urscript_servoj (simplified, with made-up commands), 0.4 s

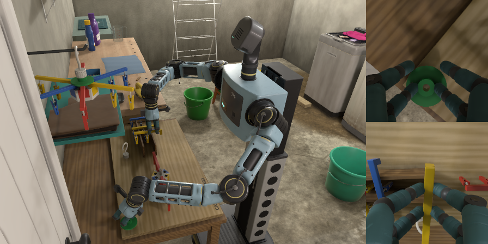R joints 72 55 -77 116 80 -93 -30, 427 -198 952, 0 0 -100, 2 100 0, 6, tips 19 -9 130, 19 13 131, -19 11 130, -19 -11 130. L joints 49 34 -47 69 -115 71 -121, 615 210 858, 26 -32 -91, -77 -63 0, 33, tips 19 25 131, 19 -24 131, -19 -20 133, -19 18 133. Torso joints 721. Base. Camera 612 944 1750, -24 -80 -54, -96 28 1
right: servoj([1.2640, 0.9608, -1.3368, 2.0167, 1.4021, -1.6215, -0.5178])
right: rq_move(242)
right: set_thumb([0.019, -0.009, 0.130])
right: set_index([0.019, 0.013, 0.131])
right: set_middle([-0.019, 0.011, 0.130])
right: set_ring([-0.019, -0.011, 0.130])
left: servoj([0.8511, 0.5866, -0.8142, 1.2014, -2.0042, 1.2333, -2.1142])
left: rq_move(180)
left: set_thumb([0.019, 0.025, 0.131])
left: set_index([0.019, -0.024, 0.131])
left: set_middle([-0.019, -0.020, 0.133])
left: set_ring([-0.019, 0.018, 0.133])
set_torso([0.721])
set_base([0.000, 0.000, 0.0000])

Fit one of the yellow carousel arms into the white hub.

right: servoj([1.3354, 0.5502, -1.3620, 1.7347, 1.3834, -1.6812, -0.1457])
right: rq_move(254)
right: set_thumb([0.019, 0.012, 0.120])
right: set_index([0.019, -0.017, 0.113])
right: set_middle([-0.019, -0.018, 0.113])
right: set_ring([-0.019, 0.016, 0.113])
left: servoj([0.8503, 0.5872, -0.8141, 1.2025, -2.0042, 1.2327, -2.1140])
left: set_index([0.019, -0.025, 0.131])
left: set_middle([-0.019, -0.012, 0.131])
left: set_ring([-0.019, 0.009, 0.130])
set_base([0.000, 0.000, -0.0001])
